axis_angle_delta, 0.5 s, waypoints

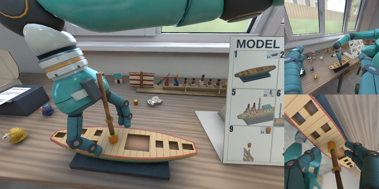R 362 -19 84, -18 -26 -95, 57 -82 12, 61, tips 0 -40 145, 12 39 146, -12 39 146. L 278 354 432, 50 -86 -11, -86 -51 0, 126, tips 0 75 145, 12 -74 147, -12 -74 147. Base. Head -20 33. Camera 192 -30 290, 79 -29 -55, -34 -94 0

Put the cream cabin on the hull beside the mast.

right position: 6.0 1.2 9.9; rotation: 0.17 -0.22 0.96 4.8; gripper: 6.2; thumb: 0.0 0.0 0.0; index: 0.0 0.0 0.0; middle: 0.0 0.1 0.0
left position: 0.0 0.0 0.0; rotation: 0.95 0.24 -0.20 0.2
base: 0.0 0.0 0.0
